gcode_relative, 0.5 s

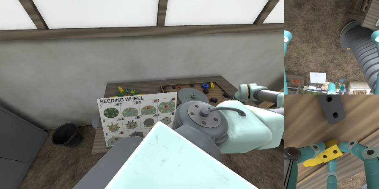R -123 -694 861, 0 0 -100, -91 41 0, 29, tips 0 -22 147, 20 11 146, -20 12 147. L 496 189 1209, 0 0 -100, 0 -100 0, 142, tips 0 82 147, 71 -41 147, -71 -41 147. Base. Head -50 46. Camera 74 -64 1445, 45 -53 -72, -77 -64 0

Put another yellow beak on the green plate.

T1 G91 G1 X3.1 Y1.0 Z9.1 A0.0 B0.0 C-0.5 S13.1
T1 M100 (thumb) 0.0 5.5 -2.0
T1 M100 (index) -4.2 -2.0 -1.6
T1 M100 (middle) 4.9 -3.4 -2.0
